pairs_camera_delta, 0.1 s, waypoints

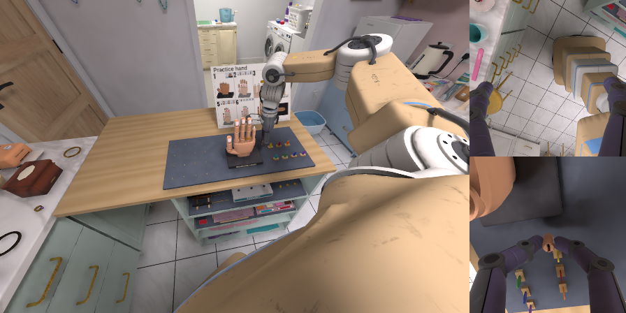R 130 -65 701, 0 67 74, 3 -74 67, 9, tips 0 -12 145, 0 13 146. L -413 176 114, 0 67 74, 76 -48 44, 126, tips 0 75 146, 0 -74 147. Base. Head -40 48. Camera 539, 0 -67 -74

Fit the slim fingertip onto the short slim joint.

R: position x=-5 y=-46 z=-57 rotation rx=+0.1 ry=-7.7 rz=-8.9 grip=-9 thumb thumb_x=+0 thumb_y=+13 thumb_z=-5 index index_x=+0 index_y=-19 index_z=-8 | L: position x=+0 y=+0 z=+0 rotation rx=+0.1 ry=+0.0 rz=+0.0 | base forward=+0 left=+0 turn_left=+0.0 | head pan=+1.0 tilt=-0.1
